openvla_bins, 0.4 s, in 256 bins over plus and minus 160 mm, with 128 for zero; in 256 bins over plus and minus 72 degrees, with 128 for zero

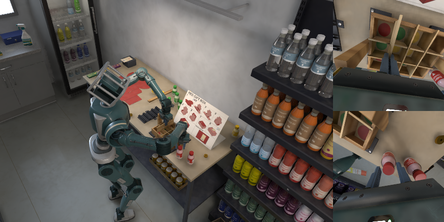R 98 258 1805, -3 76 65, 100 5 -2, 43. L -7 100 1997, -3 76 65, 64 52 -57, 3. Base. Camera 2331, 3 -76 -65

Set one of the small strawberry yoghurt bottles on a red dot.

128 129 129 128 128 128 61 127 154 151 128 128 128 0 128 128 128
